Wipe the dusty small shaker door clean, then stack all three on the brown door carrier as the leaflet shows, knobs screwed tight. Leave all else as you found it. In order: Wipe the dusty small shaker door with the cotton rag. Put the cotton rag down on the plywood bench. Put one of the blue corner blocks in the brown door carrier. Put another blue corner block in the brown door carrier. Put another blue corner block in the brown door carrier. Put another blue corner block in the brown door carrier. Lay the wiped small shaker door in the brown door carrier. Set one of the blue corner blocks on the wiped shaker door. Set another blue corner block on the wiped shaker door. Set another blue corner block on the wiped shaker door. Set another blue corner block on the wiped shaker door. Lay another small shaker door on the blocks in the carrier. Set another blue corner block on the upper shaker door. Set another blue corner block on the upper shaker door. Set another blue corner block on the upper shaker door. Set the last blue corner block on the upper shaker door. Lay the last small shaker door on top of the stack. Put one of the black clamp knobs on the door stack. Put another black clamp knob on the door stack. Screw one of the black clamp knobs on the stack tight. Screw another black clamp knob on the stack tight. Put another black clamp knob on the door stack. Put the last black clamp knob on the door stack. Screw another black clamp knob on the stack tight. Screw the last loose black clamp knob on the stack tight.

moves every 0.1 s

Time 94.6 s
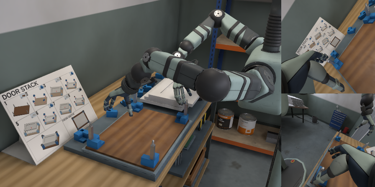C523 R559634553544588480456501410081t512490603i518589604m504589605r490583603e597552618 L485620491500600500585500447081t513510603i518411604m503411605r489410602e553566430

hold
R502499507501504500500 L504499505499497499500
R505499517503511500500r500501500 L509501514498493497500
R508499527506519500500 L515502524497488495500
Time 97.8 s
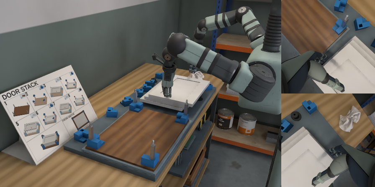C523 R577632663464565433531576557081t512490603i517589604m504590605r489590602e638550641 L538632587524564573521423561081t513510603i518411604m503411605r489410602e538560507

R502499504499506500500
R501499500
hold
hold
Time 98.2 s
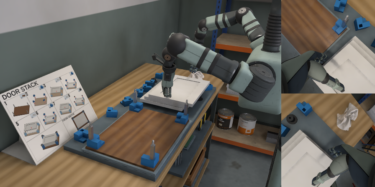C523 R578633665460564435534576555081t512490603i517589604m504590605r489590602e638551642 L538632587525564572521423561081t513510603i518411604m503411605r489410602e538560507

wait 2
R500499498
R500498496
R500498496
hold
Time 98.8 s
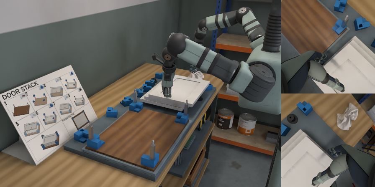C523 R577632664460564435534576555081t512490603i517589604m504590605r489590602e639551642 L538632587525564572521423561081t513510603i518411604m503411605r489410602e538560507

hold
R499512498 L503511499
R498523496 L505522500
R497523493 L507522503
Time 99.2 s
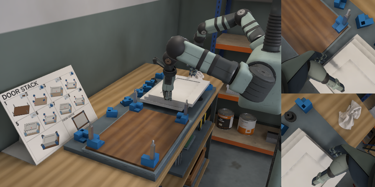C523 R577639663460565435534576555081t512490603i517589604m504590605r489590602e638553643 L539638588525564572521424561081t513510603i518411604m503411605r489410602e538563508

R496517490 L507516506
R496508487 L508508508
R495501486 L508501509
R494498486500499500500 L507498510
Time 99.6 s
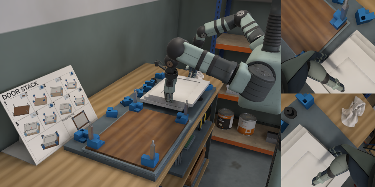C523 R575642660460565435534576555081t512490603i518590604m504592605r490592602e638555644 L541642591524565572521424561081t513510603i518410604m504408605r490409602e539565512

R493497485 L508497512
R494493486i500497501m499494501 L507492511m499505502r500504501
R496487488i500494503m499490503r499492503 L506486509i500505502m499508503r500507502
R496480490i500491504m498487504r499489504 L506480507i499508503m499512503r500509503
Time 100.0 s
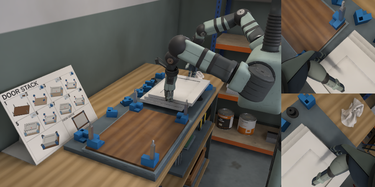C523 R574639658461567436535575557081t512490603i518596601m504599602r490598599e637553643 L541639593524567570522426563081t513511603i518404602m504401603r490402599e541564515

R497477490i499489504m498485504r499488504 L507477505i499510504m499515503r499511504
R497482490i499488505m499483504r499486504 L507482505i499511504m499517503r499512504
Ri499488505m499481504r500485504 L506490507i499512505m499518504r499514505
R495496492i500487505m499480504r500484505 L506494508i499513505m499520504r500515505
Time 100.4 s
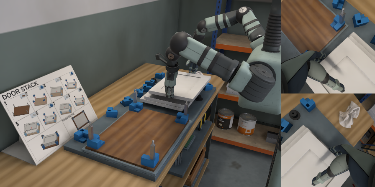C523 R575634658462567437535574557081t512490603i518593603m503596604r489595600e638550641 L541634592523567570522426564081t513511603i518406602m503403603r489404600e542560514

Ri500487504m499480503r500484505 Li499514505m500521504r500516505
Ri500487504m499480503r500484504 Lm500521503r500516505
Ri500487504m499479502r500484504 Li499513504m500522503r500516504
Rm499479502r500484504 L508495509i499513504m499522502r500517504
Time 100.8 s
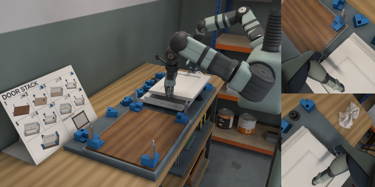C523 R575634659462567437535574558081t512490603i518591603m503594604r489593601e638550641 L541634592523568570522427564081t513511603i518409603m504406604r490407601e542560514

Ri500487504m499479502r500484504 Li499513504m499522502
Rm499478502r500484504 Li499513504m500522502r500517504
Ri499487504r500484503 Lm500522502
R494488487m499478502r500484503 L509487510m500523502r500517503
R494472487m499478502r500484503 L509471510i499512503e503494501
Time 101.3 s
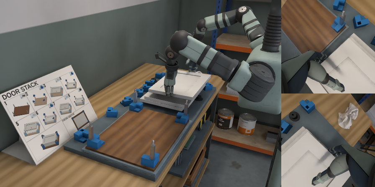C523 R575632659462568437535573558081t512490603i518589604m503592605r490591602e638549641 L541631591523568569522427565081t513510603i518411604m504408605r490409602e542559514

R491461481r500484503 L507459505m499523501
R486458472m500477502 L501456497
R480467460495500503500 L494465485m499523501
R473483448495500504500e497498498 L487481474
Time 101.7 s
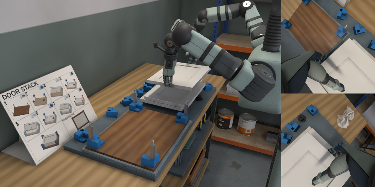C523 R572618653461568438535573558081t512490603i518589604m504592605r490591602e639542636 L538618585523568569522427565081t513510603i518412604m503409605r490410602e542552507

R468494442e493504501 L483492468506501498500
R466497441m499476502 L481496467m500523501
R466497440r500484503 L481496466m500524501e490500459
R467497439m499475502 L482496466506501498500r499516503e495497459
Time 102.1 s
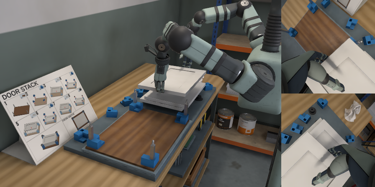C523 R560618631461568438535573558081t512490603i518589604m503592605r490591602e635541635 L526617563523568569523427565081t513510603i518412604m504409605r490410602e538550489

R468497440495499504500 L483495466i499510503m499524501e497500461
R468497440m499475501 L482495466e497505463
R467497439m499474501r500483503 L481496466m499525501e498507464
R467497438495500504500 L481496466506501499500m500525501e499508466
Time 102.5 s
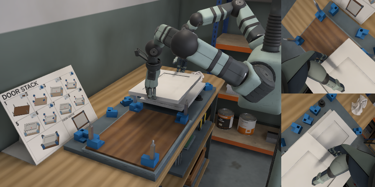C523 R550618611461568438535573558081t512490603i518589604m503591605r490590602e625540630 L516617543523568569523427564081t513510603i517412604m503409605r489410602e538550472

R468497438 L481496467e503503469
R468497438495499505500 L481496467i500510503e506500472
R467496439m499473501 L481496467m500526501r500516504
R467496439i500489503 L481497467
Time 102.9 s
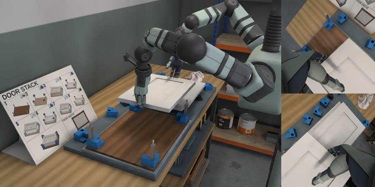C523 R540618594460568438534574559081t512490603i518589604m503591605r490590602e613539622 L506617526523568570524427564081t513510603i518412604m503409605r489410602e541550459

R467496438495499504500 L480496467505501499500e507500482
R467496438 L480496468i499509503r500516503e507499485
R468496438i499490503 L481496468506501499500m500527501e504502488
R469498439494499505500m499472501 L482499469e503501492
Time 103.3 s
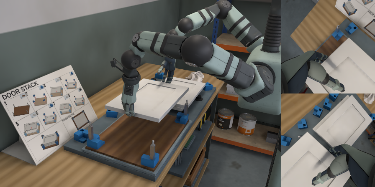C523 R528618572460568439534573559081t512490603i518588604m503591605r490590602e600540609 L494617503522568570525427563081t513511603i518412604m503409605r489410602e545549452

R473507446m500472500 L486507476
R480520458 L493520488
R487530471 L500531501
R491535480i500491502m499472500r499484503 L505534510m500528501
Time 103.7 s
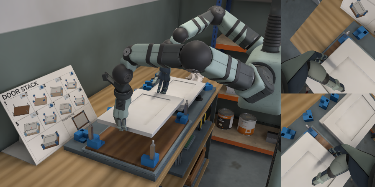C523 R523627562459568439533573559081t512490603i518588605m504591605r490590602e591546601 L489626493522568570525427564081t513511603i518412604m503409605r489410602e544553450

R494532484 L507532514i500508502
R496528483m499472500 L509529514r500515502
R495518483r500484503 L509520514
R495508483i499493502m500472500 L508509514i499507502
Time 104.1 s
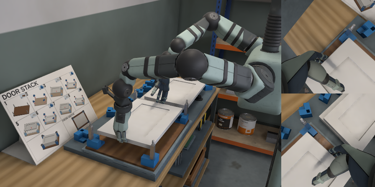C523 R523641562459568439533573559081t512490603i518587605m503590605r489589602e587553602 L489639492522569569525427564081t513511603i518413605m504410605r490411602e541559449

R495500483r500485503 L508501515
Ri500494502 Li499506502r500513502
Ri500494501
Rr500486503
Ri499495501 Lm499528500r500513503
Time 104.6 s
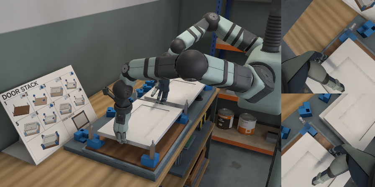C523 R523641562459568439533574559081t512490603i518587605m503590605r490589602e587554602 L489640492522569569525427564081t513511603i518412605m504410605r490411602e541559449

R496498484495500505500 L508499515506500499500i499506501
R495503487496499506500 L507505514507500500500r500512503
R495508488i500496501r499487503 L506510514
R494512487i500497500 L506513514
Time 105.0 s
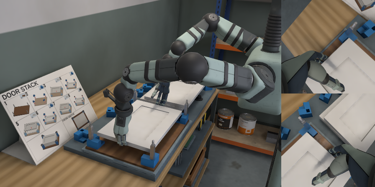C523 R523644562458568439531573560081t512490603i518586605m503589605r490588603e586555602 L489643493520568570527427563081t513511603i517413605m503410605r489411603e541561447

R495514486i500498500 L506515514506501498500i500504501
R495514486i500499500 L507514514
R495509485i500500499r500488502 L507510513i500503501r500511502
R496502485i500501499r500489502 L508503513i500503500r501510502
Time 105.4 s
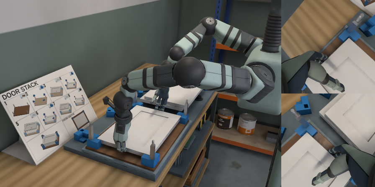C523 R523651563458567439531574560081t512490603i518587605m503589605r489588603e584559602 L488649493520568571527427562081t513511603i518413605m503411605r489411603e540565448

R496500485i500502499 L507499514i500503500
Ri500503498m499474500 Li500502500m500527500
Ri500504498m499475501r499491502 Li500501500r500509502
Ri500504498r499492502
Ri500505498m499476501 Li499500499m500526500r500508502
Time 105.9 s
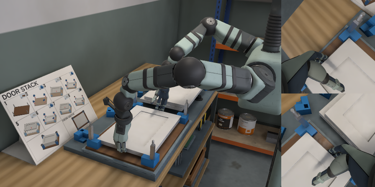C523 R523651562458568439531573560081t512490603i518588605m504588605r489588603e584559602 L488650493520568571527427563081t513511603i518413605m503411605r490412603e540565448

R498499490i500505497r499493502 L505498509i499499499
R502499498i500505497 L500498500i499498499
R505493505i500502499r500494502 L497492495i500497498r500507501
R506481507i500501500m500480500 L498481493m500522499r500504501
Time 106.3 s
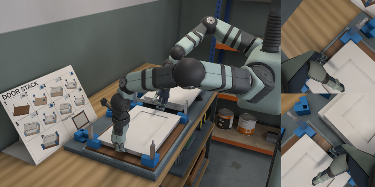C523 R524649565457565437530576558081t512490603i518589604m503578607r489582605e586559605 L487648490522566572526425560080t513511603i517414605m503423606r490419604e540565447

R505471505i500501500m500486500r500504499 L500471495i501497499m500515499r500496499
R504469503i500501500m500502500r500507498 L501468497m500498500r500492498
R502476502m500518500r500507498 L501475498m500484501
R501488502m501520499 L500488500m500481500r500495499
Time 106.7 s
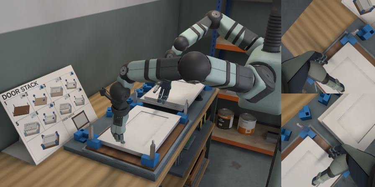C523 R525638565456563436529577557081t512490603i518589604m503579607r489589603e590552608 L487637489522564574526423559080t513511603i518413605m503423607r490411602e542560446

Rm501515498 Lm500484499
hold
hold
hold
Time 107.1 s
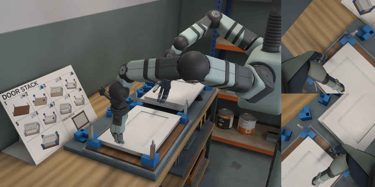C523 R525638566456563436529577557081t512490603i518589604m504590605r489589603e591552608 L486637489522564574526423559081t513511603i518413605m503411606r490410602e542560447

hold
R502499502 L503498501
hold
hold
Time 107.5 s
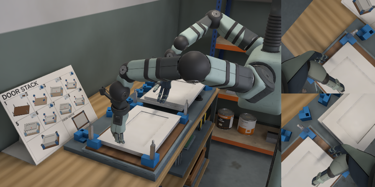C523 R525638566456563436529577557081t512490603i518589604m504590605r489589603e591552608 L487637489522564574526423559081t513511603i518413605m503411605r490410602e542560446

hold
R502499500
Ri501500500r500496500
Rm501500500r500478498
Ri502500500r501451482
Rm501500500r502451461
Rm501500500r503470457
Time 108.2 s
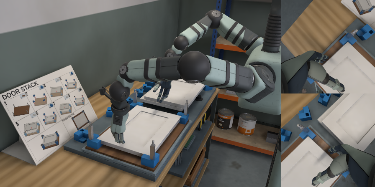C523 R525638566456563436529577557081t512490603i519589604m504590605r490542585e591552608 L487637489522564574526423559081t513511603i518413605m503411605r490410602e542560446

Rr502492471
hold
Rr500500496
R505499505501497500500t500502501i500494501m500497500 L501498500499502500500
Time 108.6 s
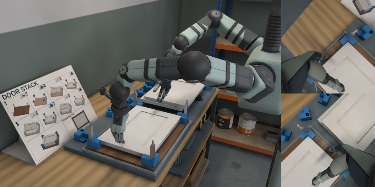C523 R525638566456563436529577557081t512490603i520589604m505590605r492534556e591552608 L487637489522564574526423559081t513511603i518413605m503411605r490410602e542560446

R514499515504490500500t500506501i500492501m500494500 L501496501497507501500
R523499527507482500500t500509501i500493501m500491500 L500494502494512503500
R530498536510476500500t500505501i500495500m500495500 L500491504492517504500
R534498540511472500500m500495500 L500490504491520505500
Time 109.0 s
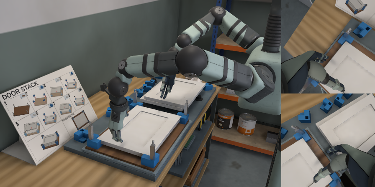C523 R533638576472570434514571569072t512496604i520580605m505582605r491534555e597547613 L486635489531570564538429559081t513511603i518413605m503411605r490410602e541556452

R536499541512471502500 L500491503491521506500
R536499541512471503500 L500491503492522507500
R537498540511471504500t500501499 L501491503492522507500
R537499540510471505500t500503499e534492521 L501491503492521508500
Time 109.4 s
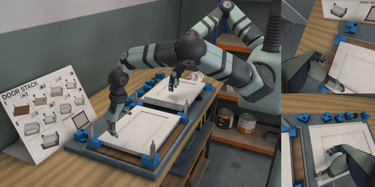C523 R549638595496579439478559578069t513497605i519578605m505579605r491534555e609540619 L486632490542581542562441551081t513511603i518413605m503411605r490410602e541550460

R538499541510471507500t500501500i500499500m500499500 L501491504493521509500
R538499542509471508500t500505501i500496500m500496500r500500499 L501491504494521509500
R538499542508471508500t500501500i501500500m501500500r500501500 L502491503495521509500
R539499542507470509500m500501500r500500501 L501491503496522510500e506493495
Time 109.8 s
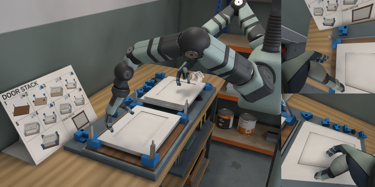C523 R564638613510587451440544566063t513501605i520576605m505577605r491534555e628539630 L486629491541589520583455533081t513511603i518413605m503411605r490410602e544545461

R540499542505470510500i500502500r500500501 L501491503497522510500
R541500543504471510500i500501500 L502492502498521510500
R541500542503471511500 L502492502499521511500
R541500542502470512500 L502492502499522511500
